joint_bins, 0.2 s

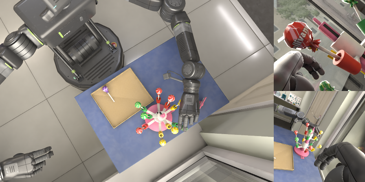R joints 141 73 -101 71 148 -85 -45, 501 -393 1060, 7 45 -89, 51 75 42, 34, tips 15 22 125, 23 71 126, 6 71 126, -10 40 66, -21 39 59. L joints 100 30 -75 63 119 -26 -51, 773 64 941, 54 -42 -73, -37 66 -65, 33, tips 15 -23 124, 24 -71 125, 6 -71 125, -10 -40 66, -21 -39 59. Torso joints 128. Camera 667 -87 1899, -13 10 -99, 67 74 -1

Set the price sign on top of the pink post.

128 128 128 128 128 128 128 92 128 128 128 128 128 128 128 128 128 128 128 128 128 128 128 147 142 100 148 110 143 181 64 128 127 128 128 129 128 128 130 128 128 128 128 128 128 128 128
